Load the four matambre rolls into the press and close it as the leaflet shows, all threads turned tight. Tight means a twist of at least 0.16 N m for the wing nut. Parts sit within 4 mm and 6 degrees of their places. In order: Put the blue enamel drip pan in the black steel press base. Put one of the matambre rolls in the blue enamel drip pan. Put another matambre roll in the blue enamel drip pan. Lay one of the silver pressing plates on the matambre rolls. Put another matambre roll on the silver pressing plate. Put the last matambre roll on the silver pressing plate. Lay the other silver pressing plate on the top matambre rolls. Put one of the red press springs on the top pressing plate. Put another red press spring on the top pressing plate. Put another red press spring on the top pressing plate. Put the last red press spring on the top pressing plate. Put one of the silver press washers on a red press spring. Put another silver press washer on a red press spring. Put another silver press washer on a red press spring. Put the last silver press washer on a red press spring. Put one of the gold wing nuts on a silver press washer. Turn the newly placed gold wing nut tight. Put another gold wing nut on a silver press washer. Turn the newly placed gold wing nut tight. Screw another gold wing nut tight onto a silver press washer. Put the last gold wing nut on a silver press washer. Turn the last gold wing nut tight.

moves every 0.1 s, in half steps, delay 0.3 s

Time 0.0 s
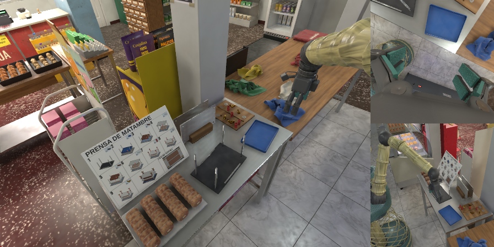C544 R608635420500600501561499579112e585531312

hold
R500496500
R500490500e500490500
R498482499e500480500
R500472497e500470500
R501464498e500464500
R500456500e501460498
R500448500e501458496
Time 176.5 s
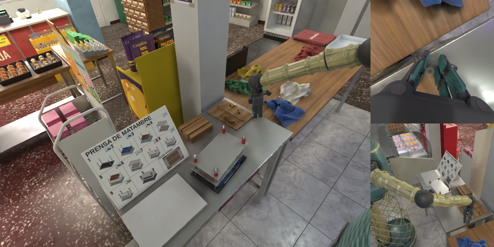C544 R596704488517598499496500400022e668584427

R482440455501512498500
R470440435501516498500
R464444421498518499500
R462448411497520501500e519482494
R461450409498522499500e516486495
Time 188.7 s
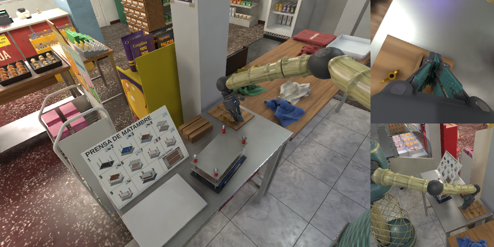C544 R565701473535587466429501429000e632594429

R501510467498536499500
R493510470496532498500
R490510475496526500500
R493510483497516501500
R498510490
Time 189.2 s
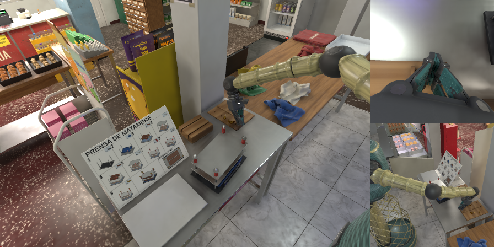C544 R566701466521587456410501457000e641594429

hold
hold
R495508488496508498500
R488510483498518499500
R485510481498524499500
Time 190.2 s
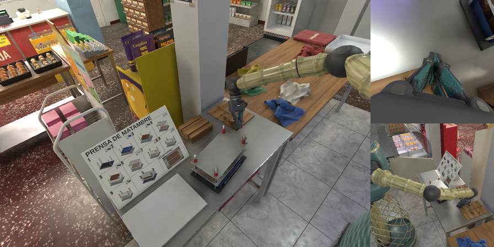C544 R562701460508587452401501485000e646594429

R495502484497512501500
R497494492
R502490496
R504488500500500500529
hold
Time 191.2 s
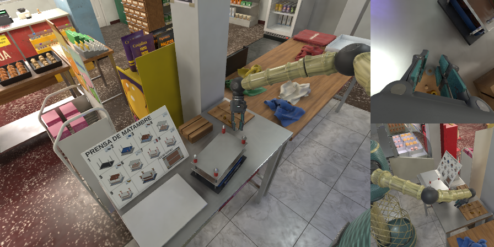C544 R560699457498587450400500504029e652592429

R499506497
R499514497
R499516497
R498514499
hold
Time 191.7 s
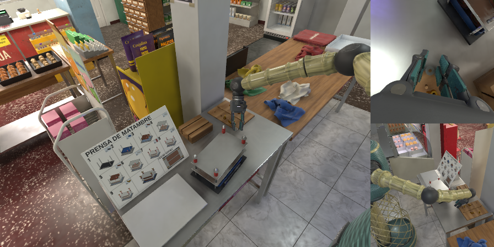C544 R560700456498587450400500504029e651593429

hold
R499498497500500500488
hold
hold
hold
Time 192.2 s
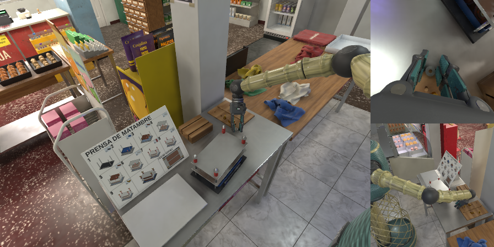C544 R560703456498587450400500504028e651594429

hold
R500500500500500500492
hold
hold
R500478500
R499454497
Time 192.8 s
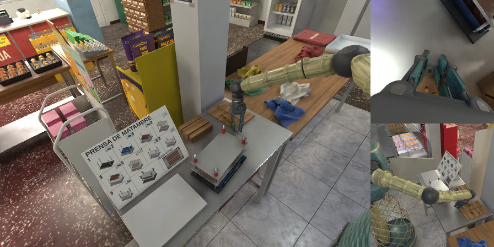C544 R560703456498587450400500504022e650594429

R492426489
R487412482e520466501
R475408469
R466414456
R459420448
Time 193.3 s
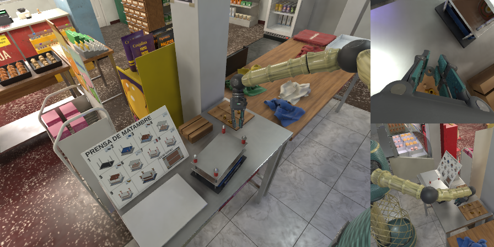C544 R559689455498587451400500504022e655587429

R456428442
R453432438
R452436435
R450442434
R450452434e477484502
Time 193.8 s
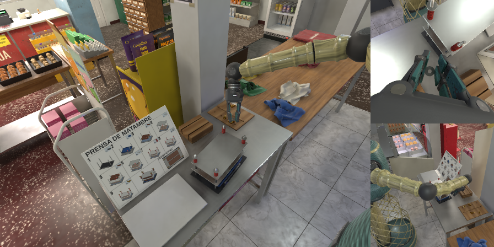C544 R548667440498587451400500504022e656577429

R458474445
R472498463
R487514482
R496524494
R500518500
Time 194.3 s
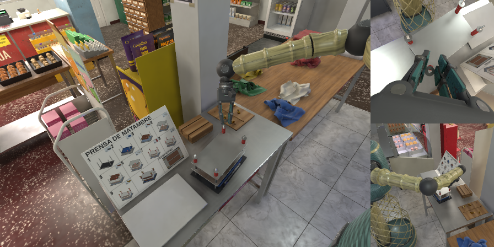C544 R537658425498587450400500504022e651573429

hold
hold
R499498497
hold
hold
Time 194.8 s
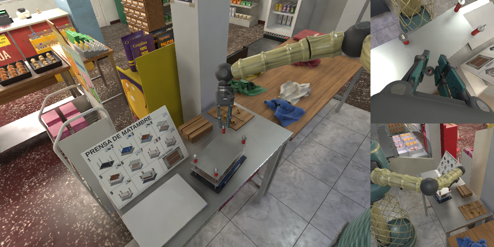C544 R536661425498587450400500504022e650574429

R501502498
R502504496
R502506496
R501508498
R500510500
R498510499
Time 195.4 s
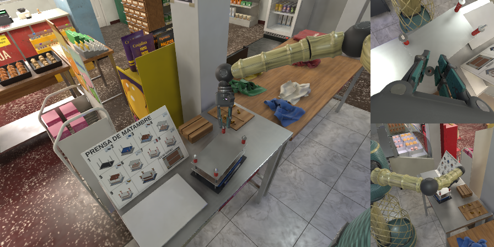C544 R536662424498587450400500504022e650574429

R499510497
R501510498
R501510498
R499510497
R499510497
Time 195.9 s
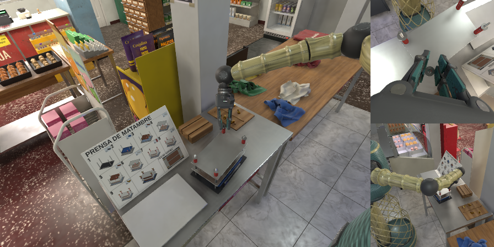C544 R536665424498587450400500504022e650575429

R499510497
R499496497
hold
hold
hold
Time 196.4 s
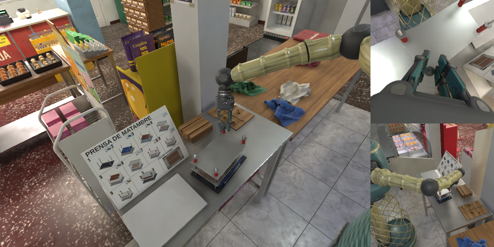C544 R536667424498587450400500504022e649576429

hold
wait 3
R500502500
R500504500
R500506500
R498504499
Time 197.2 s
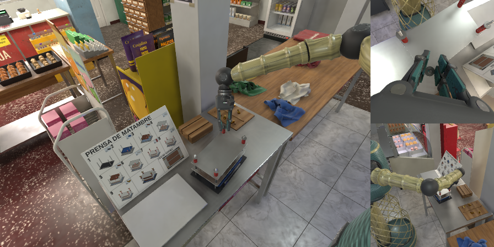C544 R537666424498587450400500504022e649576429

hold
hold
hold
R501500498500500500510
R501500498500500500509
hold
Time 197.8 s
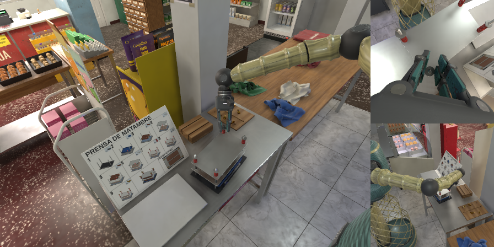C544 R536667424498587450400500504022e649576429

hold
R498486499500498500500
R499466502500496500500
R504454513504488500500
R513456536507478499500
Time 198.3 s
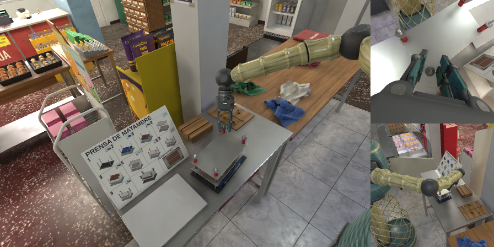C544 R537667424498587450400500504032e649576429

R519468555509470500500
R525488566509466500500
R524502568510464503500
R523508565510464503500
R523512561510466503500
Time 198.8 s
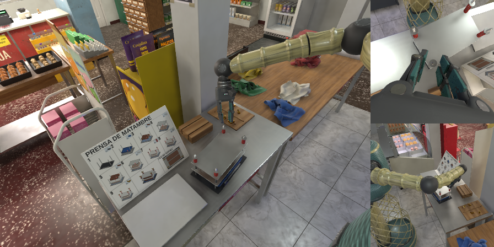C544 R540657433506589455401499485032e647571429

R521514560512466504500
R520514557512466504500
R519516555511464505500
R519518555511464505500e502512501
R519518555509466505500
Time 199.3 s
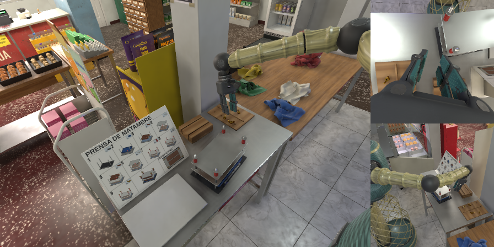C544 R546660452516593467411499454032e645571429

R519520555508466506486
R518518554509466509500
R518518552509466509500
R518518552507466508500
R518520552507466508500
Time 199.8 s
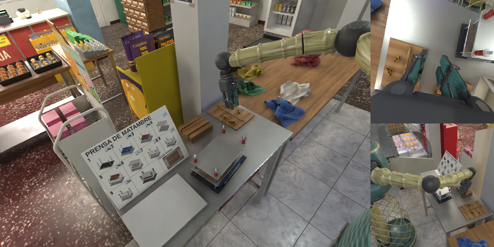C544 R552665467520596481431499427018e645574429

R518520554506466510500
R518520554506464510500
R519520555506466510500
R519522555504466511500
R520524557504466511500
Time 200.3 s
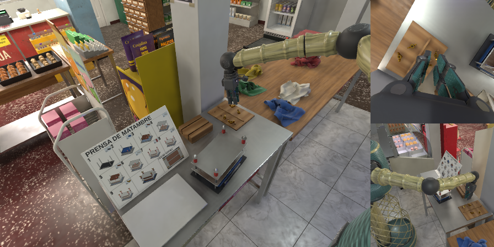C544 R557671482516598492459499409018e647577429

R520526557504466511500
R519526559504466511500
R521532560502466510500
R521540560502466510500
R516544548500474509500
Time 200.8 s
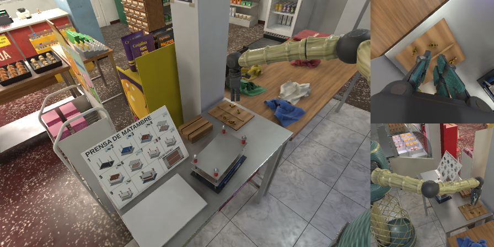C544 R562678499507600499491499400018e649582429

R507544526502484505500
R501532507503492504500
R499512497
R499498497
hold
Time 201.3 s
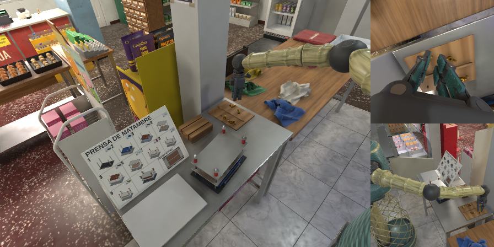C544 R567689511501600500515500401018e646591429

hold
R494506499500510500500
R489514499500520500500
R485518499500528500500
R484520501500532500500
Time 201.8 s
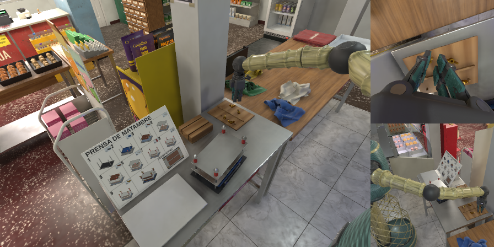C544 R567690511500600500514500401018e645591429

R485524499501534498500
R485528499501532498500
R489530499500522500500
R494528499500512500500
R496518498500506500500
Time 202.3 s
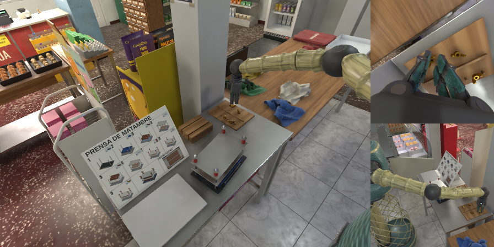C544 R563696511500600500486500401018e639595429

hold
hold
hold
hold
hold
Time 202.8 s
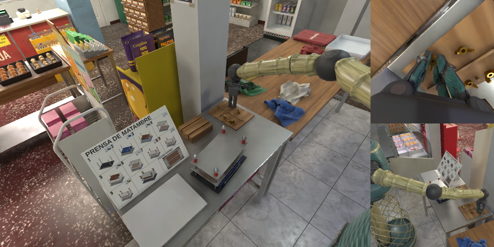C544 R561701511500600500477500403018e636597429

hold
hold
R501496498500500500482
hold
hold
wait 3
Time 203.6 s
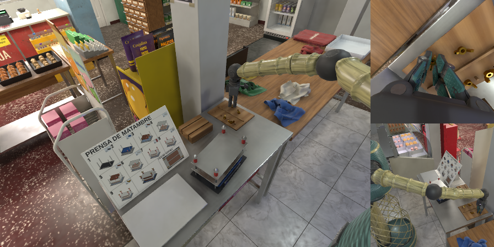C544 R562701511500600500477500403003e637597429

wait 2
R498476499
R497448496
R493424478500502500500
R487416455500506500500e548454502
R482422435500508500500e551454501
R476434418498508499500
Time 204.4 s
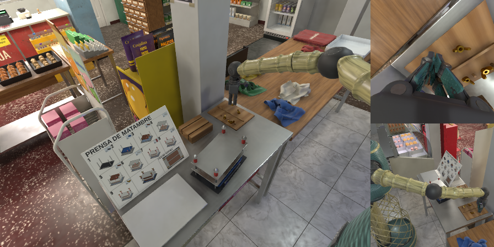C544 R561694511500600500477500403003e641591430

R473444408498510499500
R471452402497510501500
R471458398497510501500
R473462399498510499500
R470466400498510499500
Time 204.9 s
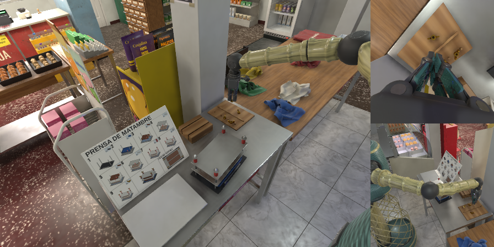C544 R556675491500600501469501405003e654579429

R469468397498512499500
R469468397498512499500e505486498
R470470395498512499500
R471472398497512501500
R469474397497510501500
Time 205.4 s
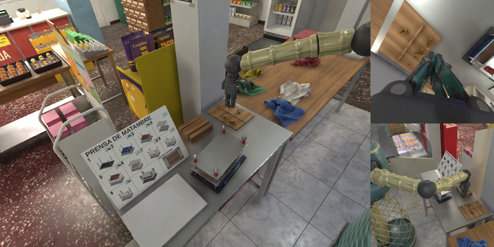C544 R548666463500600501460501408003e658572428

R468476394498510499500
R468476394498512499500
R469478397498512499500e477488502
R469478397498512499500e474492503
R470480395498510499500
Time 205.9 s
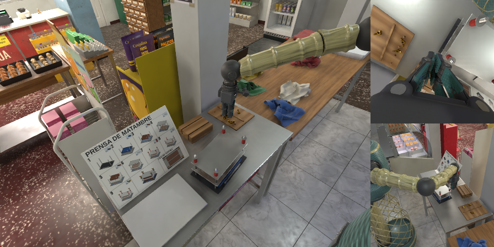C544 R540658435500600501450501413003e656567428

R470480395498510499500
R469482397498510499500
R470484395499510502500
R470486395499510502500
R470490395498510499500e434490498
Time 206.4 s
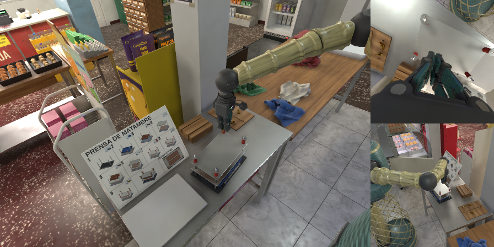C544 R533653407501600500441501419003e645562428

R469496397498510499500e432494497
R472506401500508500500e427500494
R477522417500506500500
R483536437498506499500
R491538469
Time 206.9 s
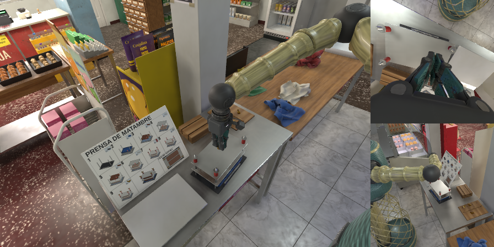C544 R524651378500600500434500425003e627559427

R498532490
R501518498499500502500
hold
hold
R500500500
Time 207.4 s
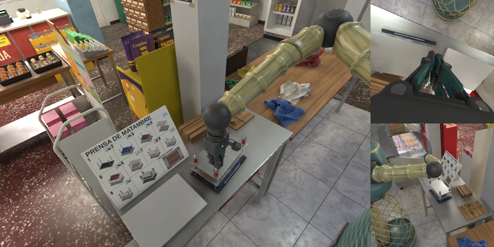C544 R522659367501600500432500427003e619563427

R500502500
R502506501
R503508499
R501508498
R498508499
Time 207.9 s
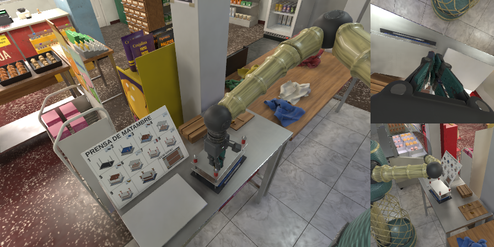C544 R521660367500600500432500427003e619563427

R498508499
R498510499
R498498499
hold
hold
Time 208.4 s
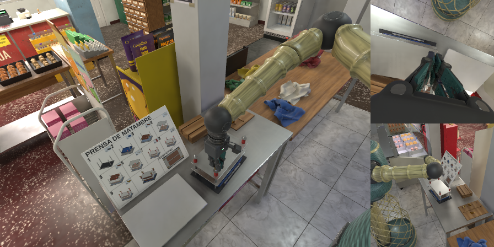C544 R522662367500600500432500427003e618564427

hold
hold
R500500500
R499500502
R498502504
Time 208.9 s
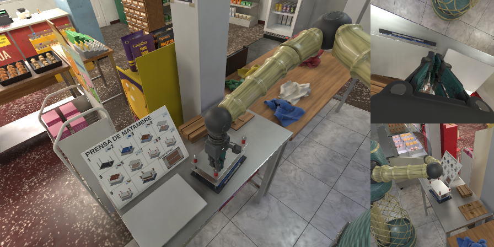C544 R522661367500600500432500427003e619564427

hold
R499504502
hold
hold
hold
R498504499
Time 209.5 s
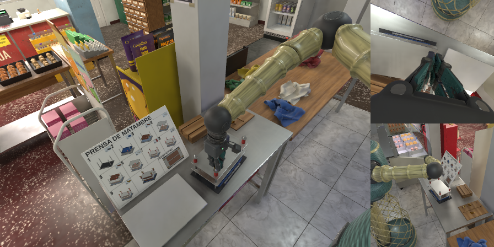C544 R522661367500600499432500427003e619564427

hold
hold
hold
R502504501
R503504499
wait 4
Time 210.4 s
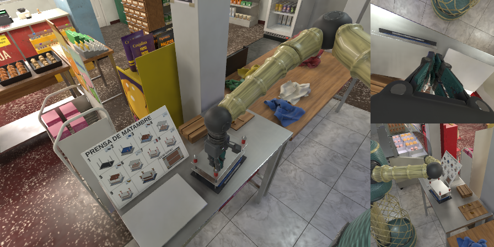C544 R522661367500600500432500427003e619564427

R504504497
hold
R501504498
hold
hold
hold
R499504497
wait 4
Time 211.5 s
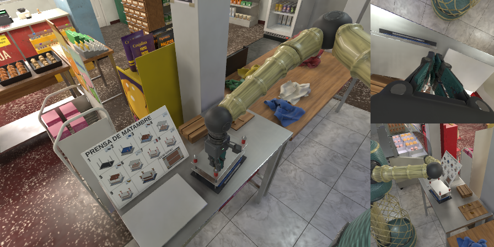C544 R522661367500600500432500427003e619564427

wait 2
R498502499
R498506499
R500508500
R500510500
R500510500
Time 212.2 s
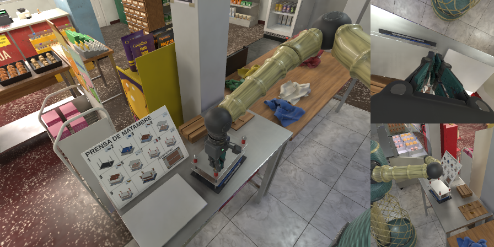C544 R522662367500600500432500427003e618564427

R498508499
R500500500
hold
hold
hold
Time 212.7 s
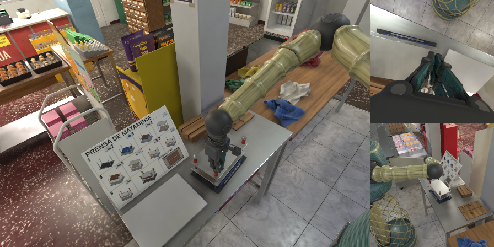C544 R522664367500600500432500427003e618565427

R498500499
hold
R498500499500500500510
R498500499500500500503
R502500496
R526496475
R548494450
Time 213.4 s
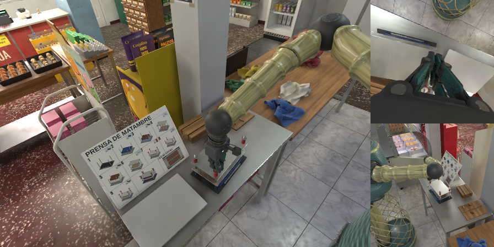C544 R522664367500600500432500427009e618565427

R523502442
R477514452
R443514489e443514489
R427508533500500500492e463512493
R434502568e487508498
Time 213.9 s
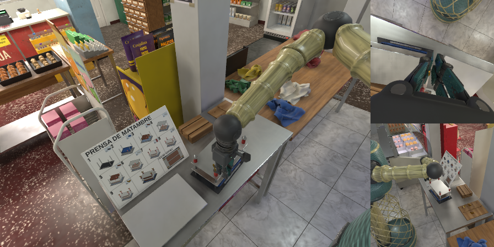C544 R527664357500600500432500427008e614564426

R453500584e505510503
R500500583
R550500570500500500500
R575498525
R579498473
